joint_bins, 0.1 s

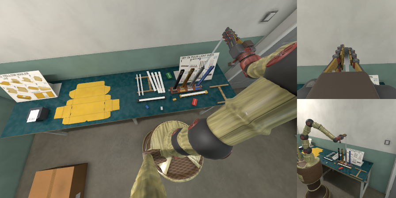R joints 56 0 22 110 -64 -68 42, 563 -381 1366, 100 1 5, 1 -100 0, 14. Torso joints 254. Base. Head -9 64. Camera 35 178 1724, 43 -6 -90, -15 -99 0

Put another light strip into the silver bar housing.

128 128 128 128 128 128 127 14 128 128 128 128 128 128
